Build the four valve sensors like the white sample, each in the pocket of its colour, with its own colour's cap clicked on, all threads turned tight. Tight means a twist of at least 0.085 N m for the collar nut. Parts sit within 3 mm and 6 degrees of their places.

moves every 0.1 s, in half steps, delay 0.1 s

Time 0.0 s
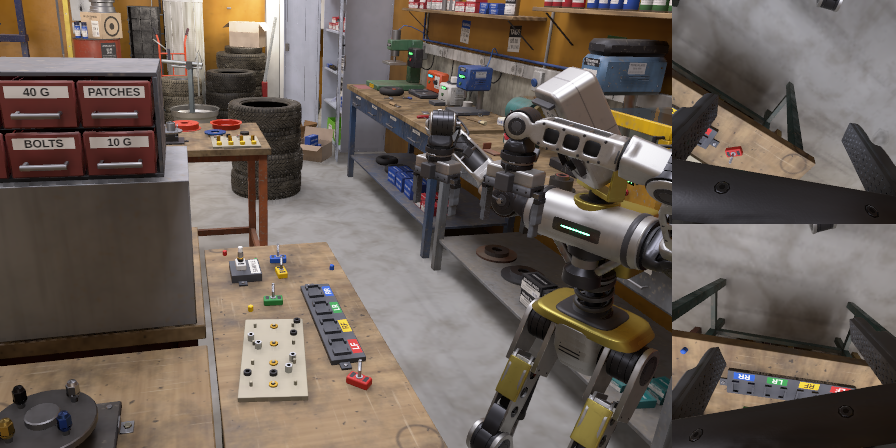C521 R565626600500600500560500420110e580588669 L592612535500600500561500421110e649570493

hold
B500500498
B500500491
B500500482
B500500473
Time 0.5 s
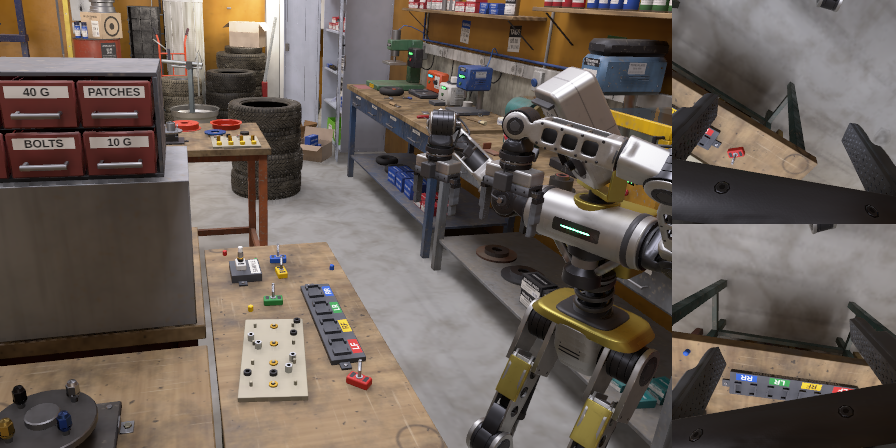C521 R565626602500600500559500419110e581588670 L591612536500600500559500419110e648570493

B500500465
R501500502 B500500457
L499500503 B500500450
B500500444
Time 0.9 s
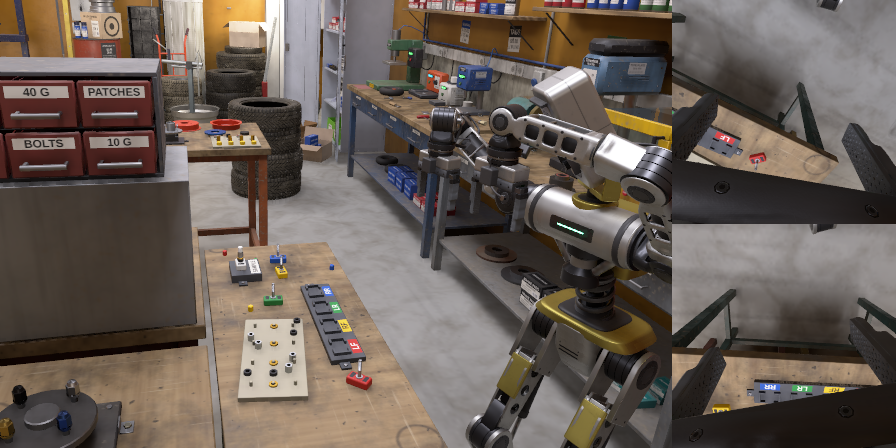C521 R568626614500600500549500413110e590588678 L586612545500600500549500413110e639570496

B500500438
B500500432
R501500502 B500500428
B500500425
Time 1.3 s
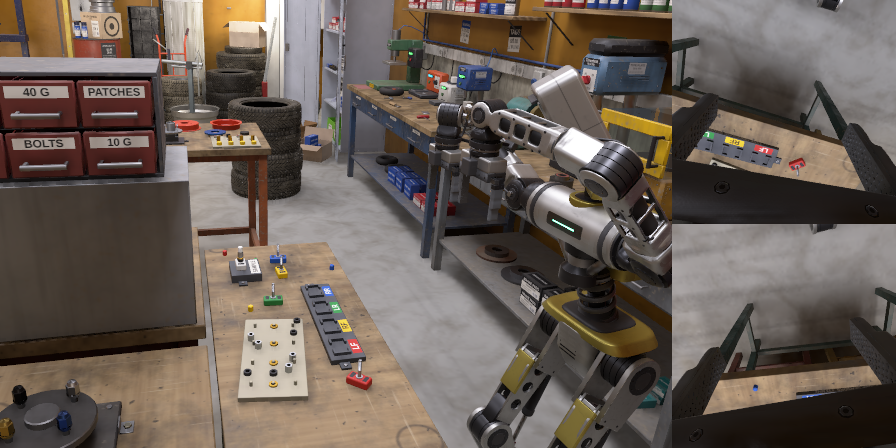C521 R577626632500600500531500405110e610588691 L580612561500600500531500405110e623570502

B500500422
B500500420
B500500420
B500500421
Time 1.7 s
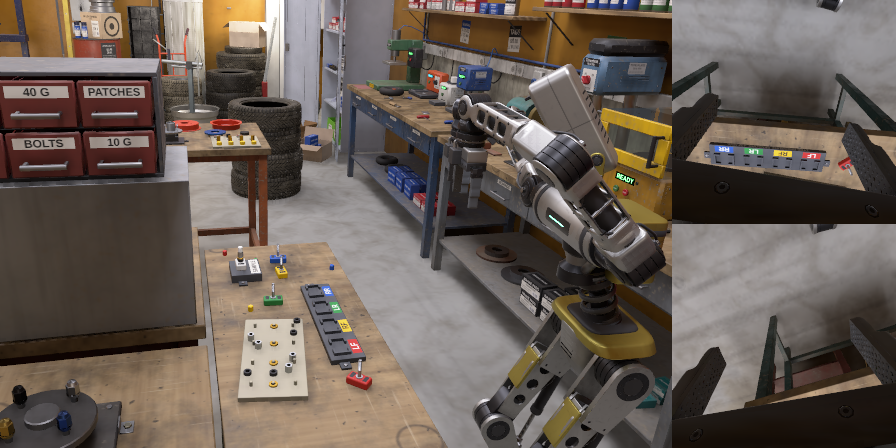C521 R590626649500600500510500401110e638589700 L578612579500600500511500401110e606570514

B500500422
B500500424
B500500428
B500500432
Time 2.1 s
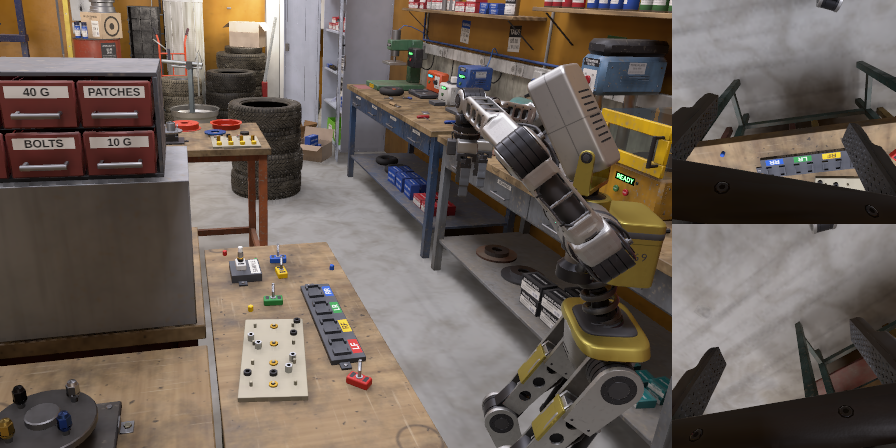C521 R611626667500600500483500401110e668589703 L581612602500600500483500401110e591570530

B500500437
B500500443
B500500450
R497500499 B500500457
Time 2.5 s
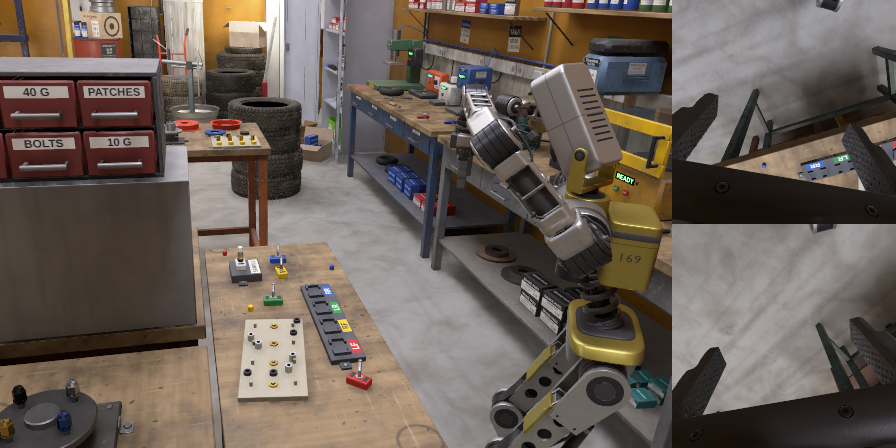C521 R628626675500600500465500406110e692589700 L587612618500600500465500406110e583570545

B500500465
L499500498 B500500473
B500500482
B500500491
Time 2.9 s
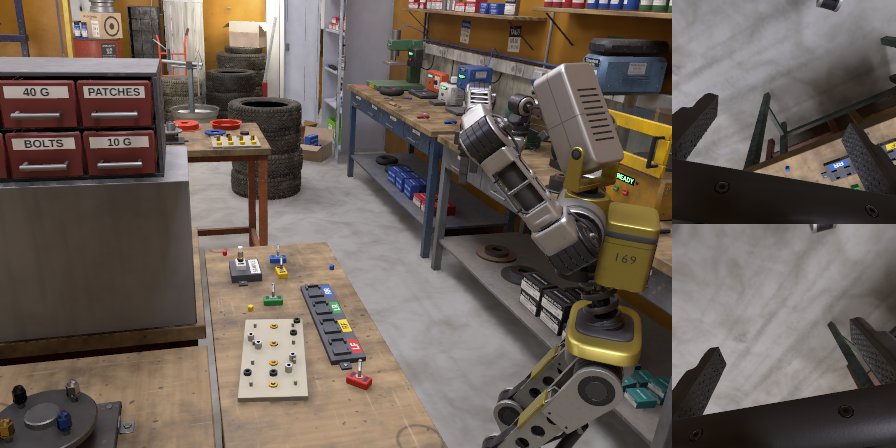C521 R637626678500600500456500410110e705588696 L590612625500600500457500410110e579570555

B502500498
B509500500
B520500500
B530500500
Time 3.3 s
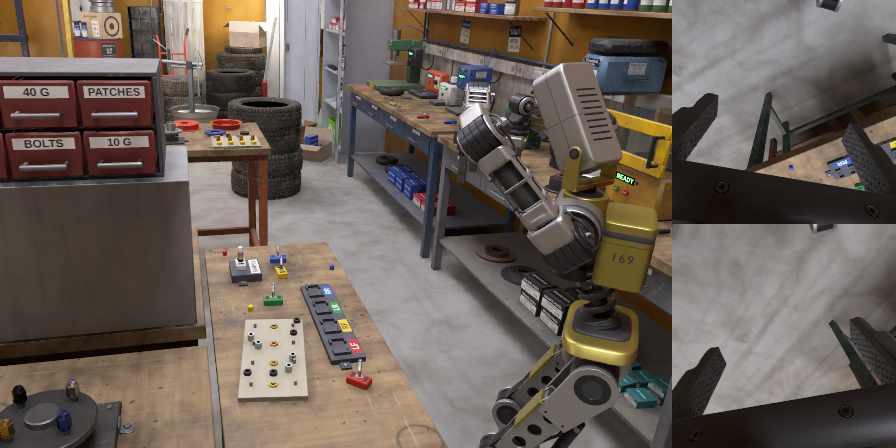C521 R636626679500600500455500411110e705588696 L589612626499600500455500411110e577570556

B539500500
B547500500
B554500500
B559500500
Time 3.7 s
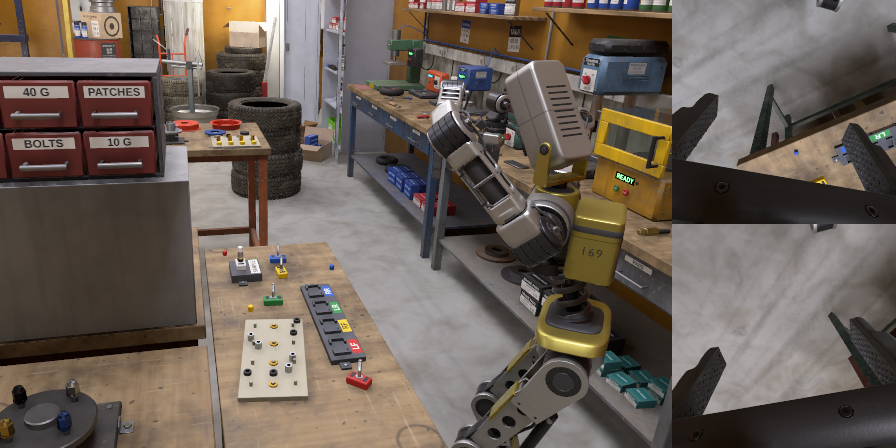C521 R620626688500600500455500411110e690588703 L573612635499600500455500411110e563570564

B563500500
B565500500
B566500500
B565500500
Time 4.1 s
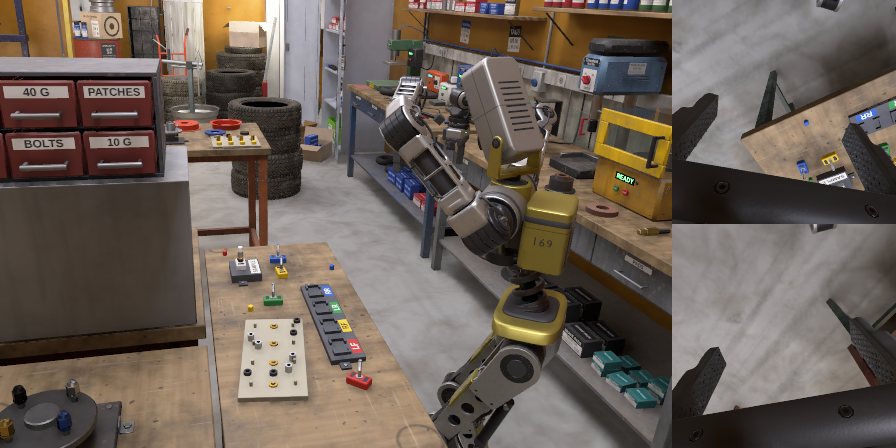C521 R594626701500600500455500411110e666588716 L547612648500600500455500411110e538570576

B563500500
B559500501
B553500501
B546500500
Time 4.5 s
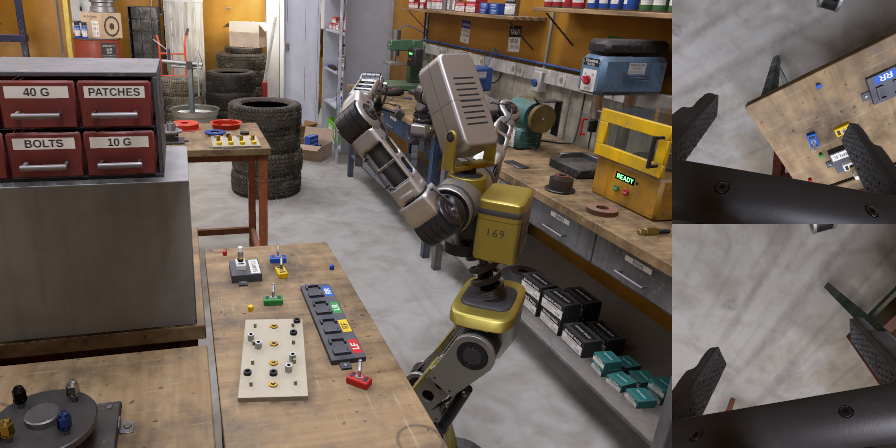C521 R569626713500600500455500411110e640588729 L522612660500600500455500411110e513570589

B539500500
B530500500
B520500500
B510500500
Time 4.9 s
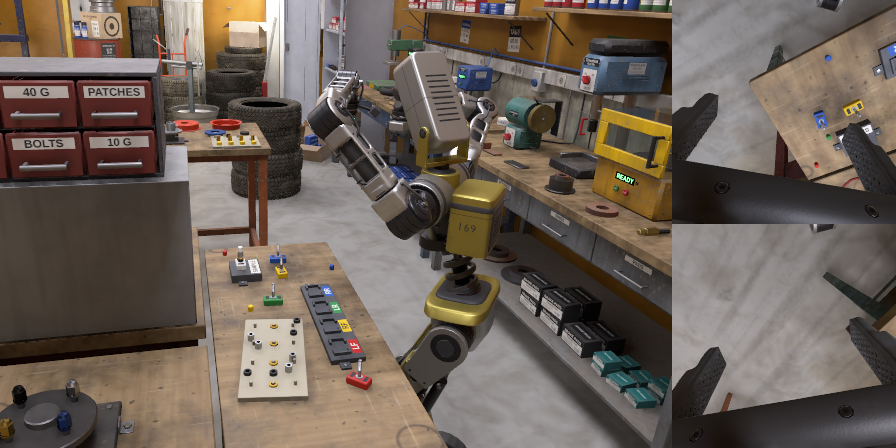C521 R555626720500600500455500411110e624588737 L508612667500600500455500411110e497570597

B502500504
B499500516
B499500532
R496500500 L496500497 B500500546
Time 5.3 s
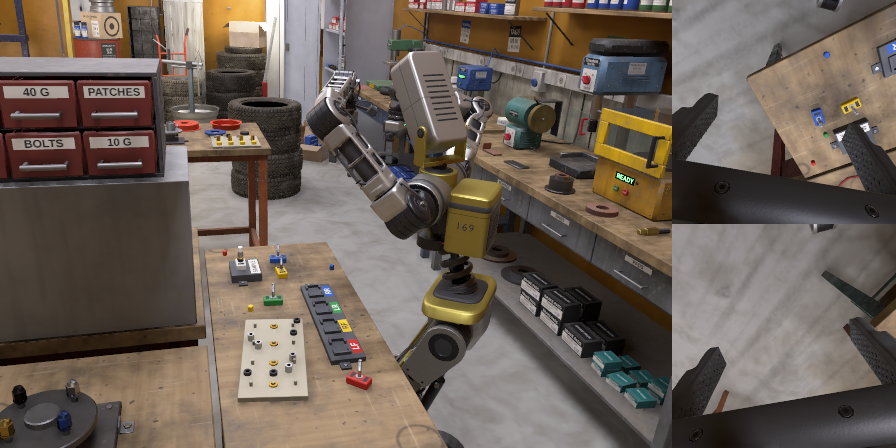C521 R551626720500600500458500409110e620588738 L506612665500600500458500409110e495570596

R495500498 B501500557
B501500564
B500500568
B500500568
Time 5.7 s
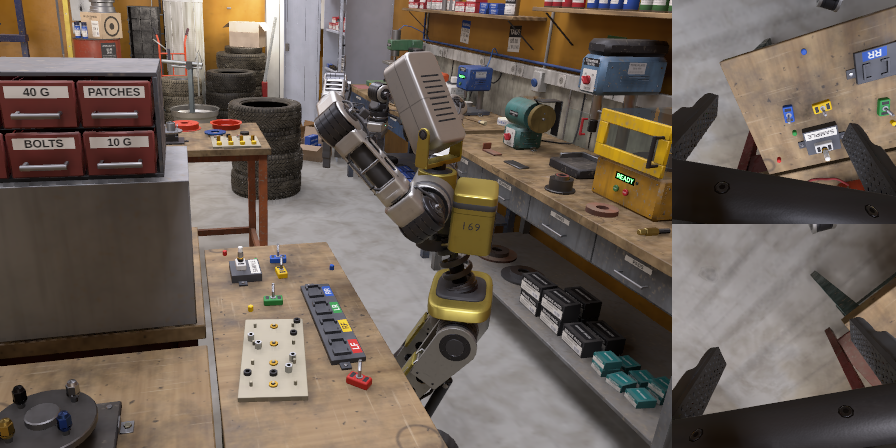C521 R536626714500600500472500404110e600588743 L500612653500600500473500404110e501570582

B500500564
B500500556
B500500545
B500500532
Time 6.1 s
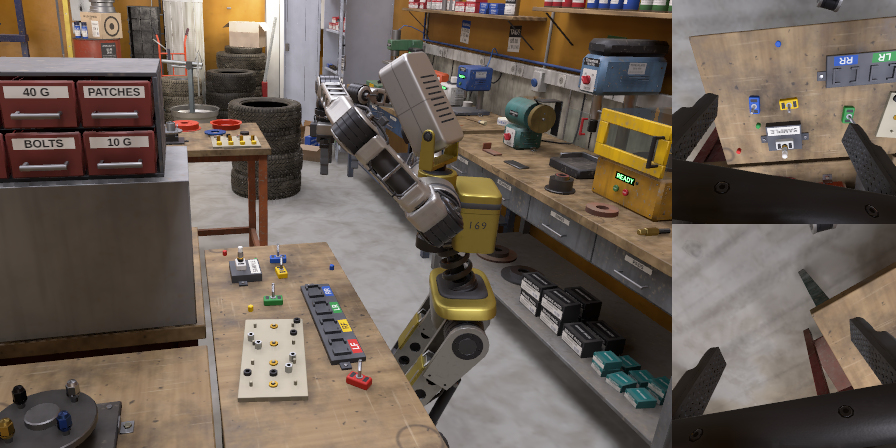C521 R519626704500600500492500400110e576588745 L495612637500600500492500400110e510570568

R501500502 B500500516
R502500504 L499500503
hold
hold
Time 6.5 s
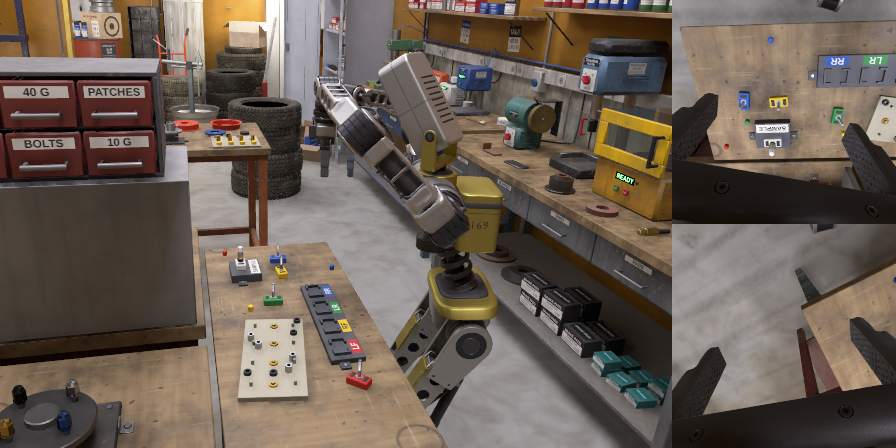C521 R514626700500600500498500400110e568588745 L495612632500600500498500400110e514570564

hold
R496502500500502500500 L497504499
R477514507500510500500 L488526499500496500500
R455530513500520500500 L475552499500492500460
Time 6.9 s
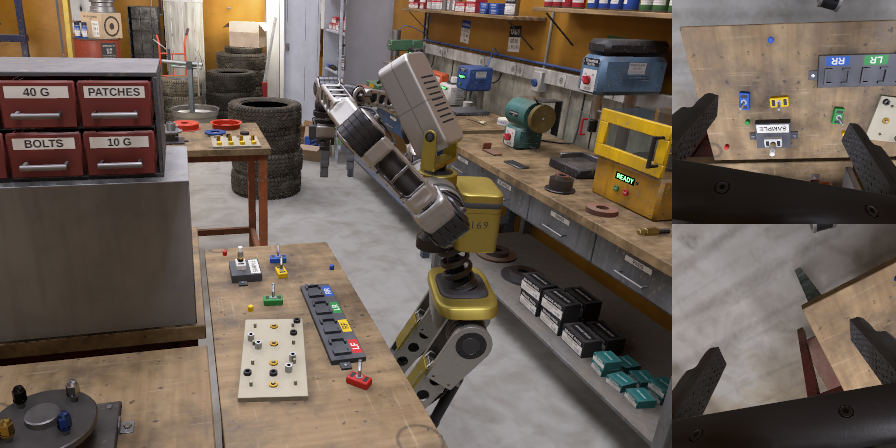C521 R514626701500600500496500400110e569588745 L494613632500600500498500400110e514570564

R435542518500530500500 L463574496500488500460
R425548520500536500500 L458586496500486500460
R422552522500536500500 L458592496500488500500e474532497
R420552523501536502500 L456592496500488500500e476532500
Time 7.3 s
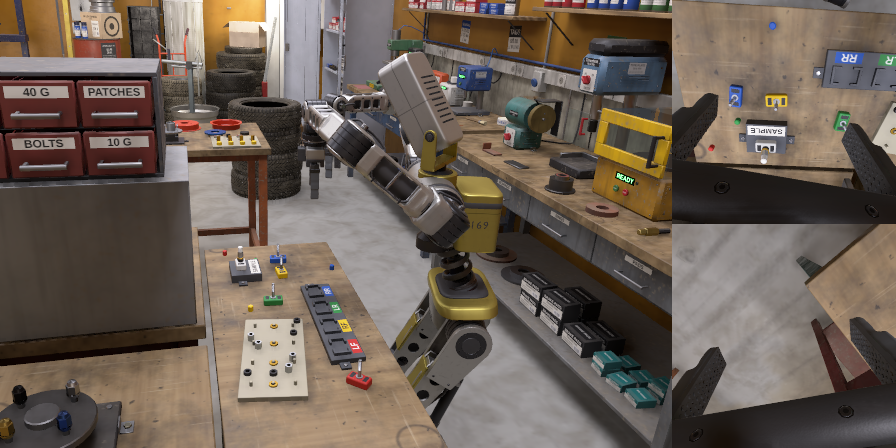C521 R499636704501600500473500404110e562585742 L486630631500600500508500400110e508576563

R420550523501536502500 L456592496500486500460e475536503
R421550520501538502500 L455592495500486500488e473540504
R421552520501538502500 L455592495501486502500e474542506
R422552522501536502500 L456590496501486502500e476544509
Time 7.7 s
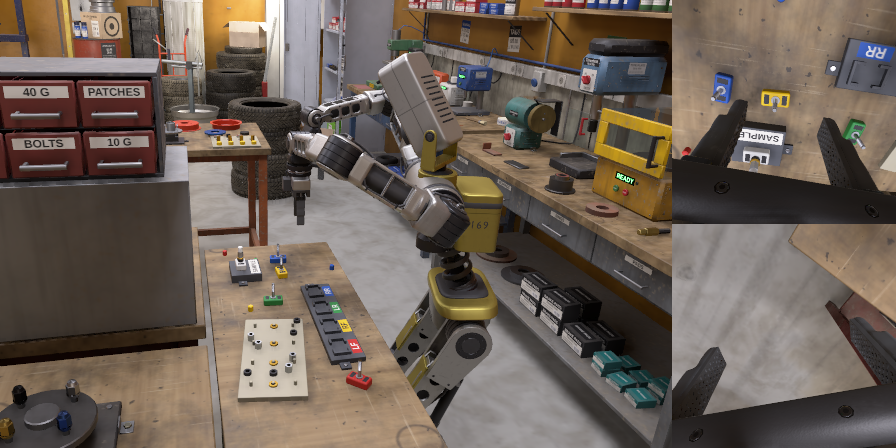C521 R482647709501600500447501415110e549581737 L476650630500600500518500402063e502585564

R422550522498536501500 L458586496500488500500e477544513
R427546519498534501500 L463580496500488500500
R444538513501526502500 L470564497500490500500
R464526508501516502500 L479544497501494502500
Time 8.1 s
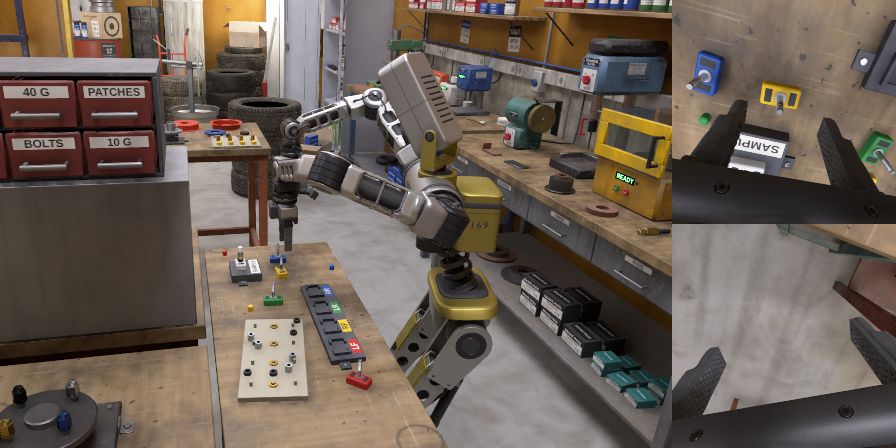C521 R466658714501600500427501431110e534583731 L467669629500600500527500404063e497594566

R482512504499508503500 L491520500
hold
R500500500 L500500500
hold
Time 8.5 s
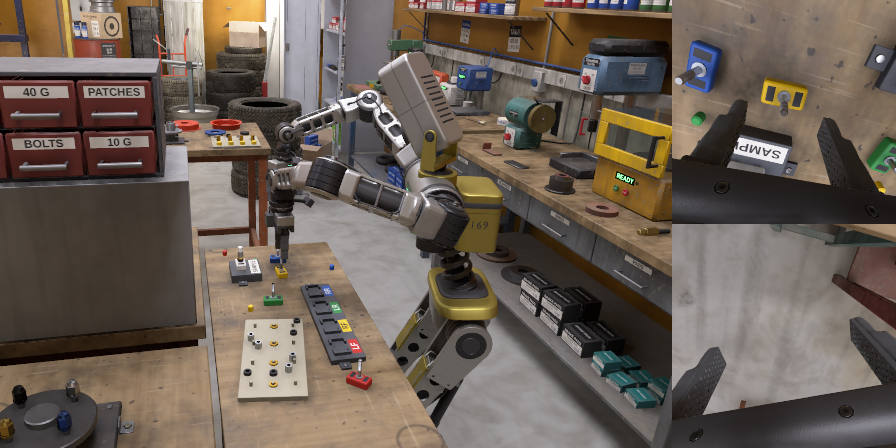C521 R462661714500600500424500435110e529585729 L465673629500600500529500404063e496598567

L500502500
R500500500 L500514500
L500528500
L500534500
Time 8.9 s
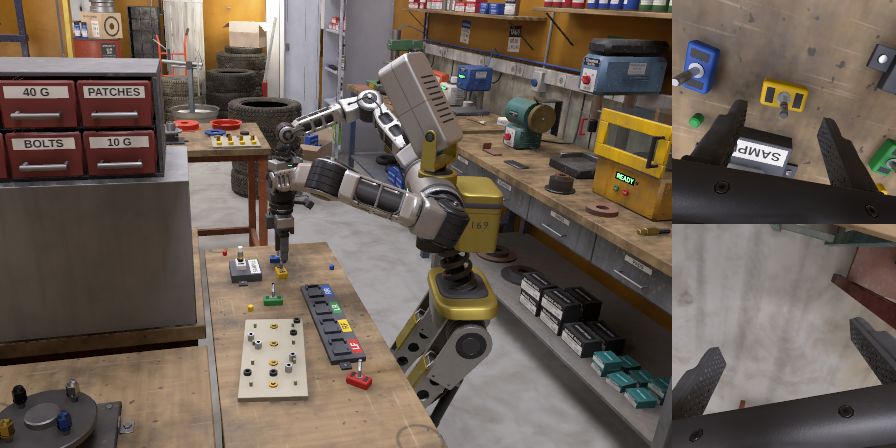C521 R462661714500600500424500435110e530585730 L465675629499600500529500404063e496599567

L500536500
L500536500
L500534500
L500532500
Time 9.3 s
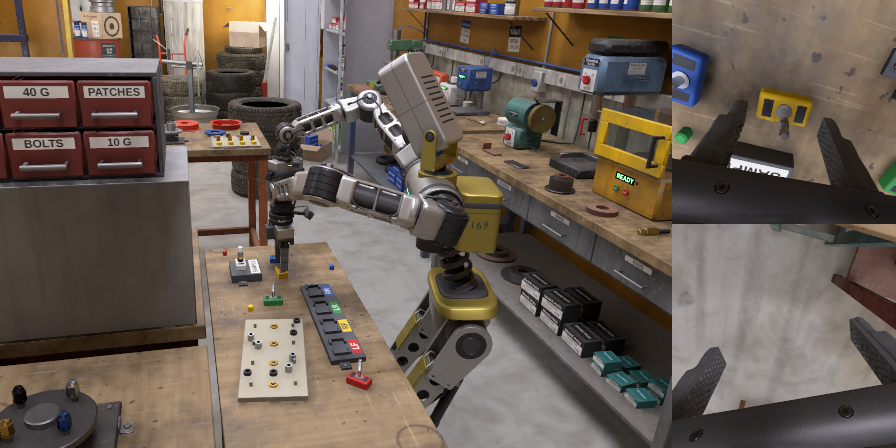C521 R462661714500600500424500435110e530585730 L465683629500600500529500404063e494603568

L500528500
L500518500
hold
hold
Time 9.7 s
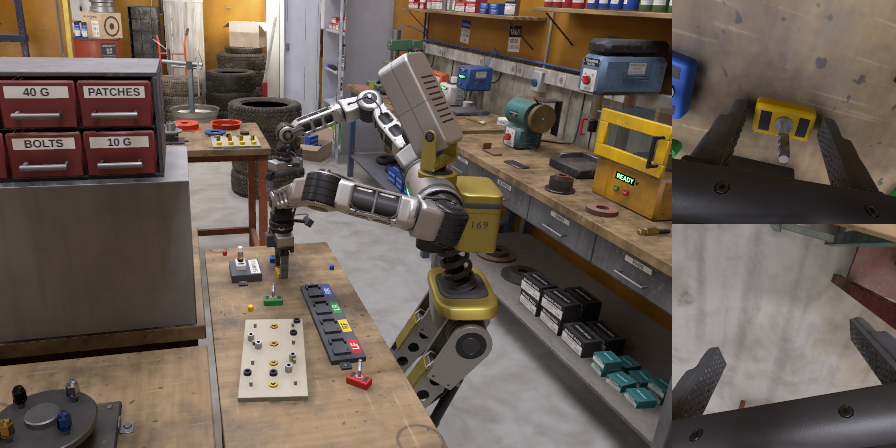C521 R462661714500600500424500435110e530585730 L465688629500600500529500404063e493606568

L500500500500500500460
L500500500500500500460
L500500500500500500460
L500500500500500500490
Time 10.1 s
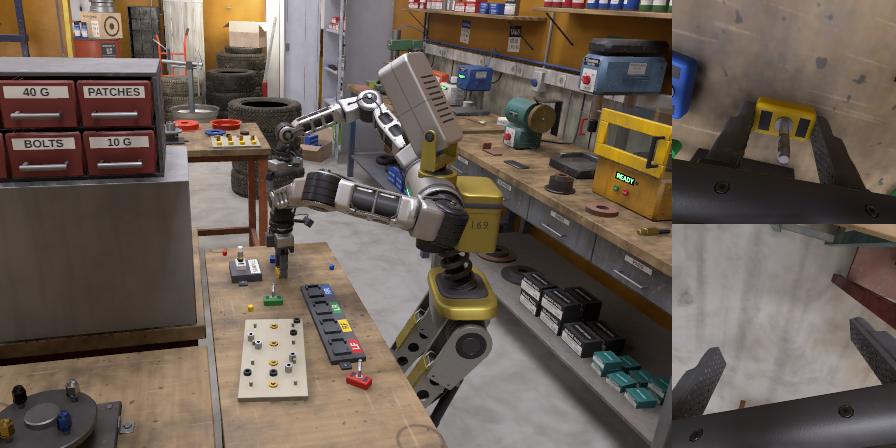C521 R462661714500600500424500435110e530585730 L465688629500600500529500404049e493606568

L500500500500500500490
L500500500500500500490
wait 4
L507482486
L517464465
L527466441e516458441
L537478420499502498500
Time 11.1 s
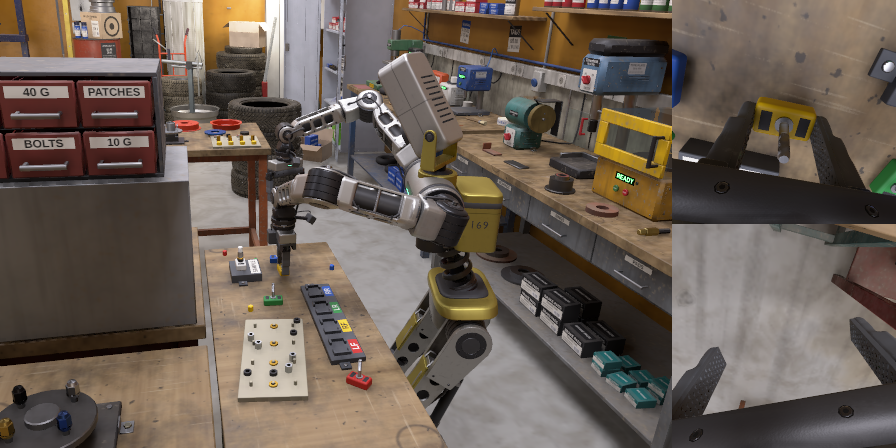C521 R462661714500600500424500435110e530585730 L468684624499600500529501404049e494603564

L543484413
L542486411499502498500
L541488410
L543488409500502500500e544482417
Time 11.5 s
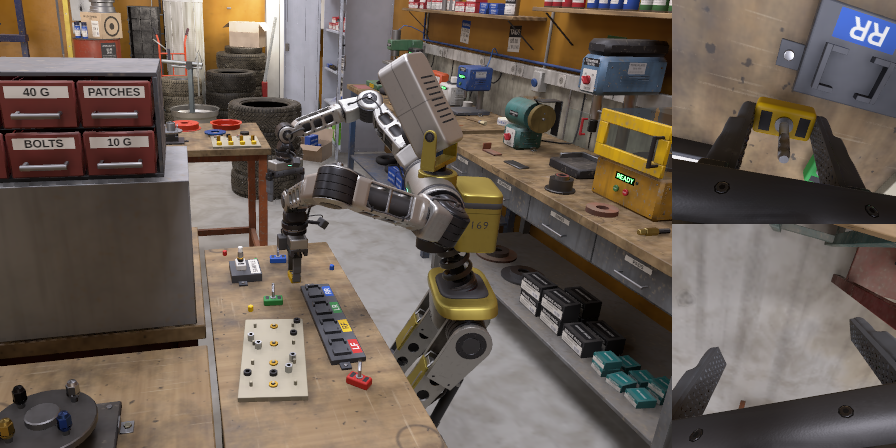C521 R462661714500600500424500435110e530585730 L477680605500600500527500404049e500596546

L544490410
L543488413499502498500e554508412
L542488411497502499500e560524407
L541490410497502499500e567536408
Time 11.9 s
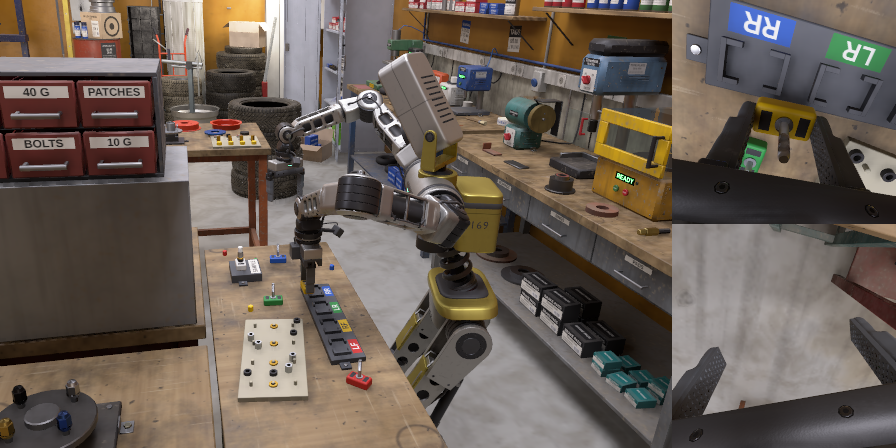C521 R462661714500600500424500435110e530585730 L485678588500600501526501404049e512595526

L541490410e579544409
L540488412500502500500e587552418
L539492415e591556430
L536498423497502499500
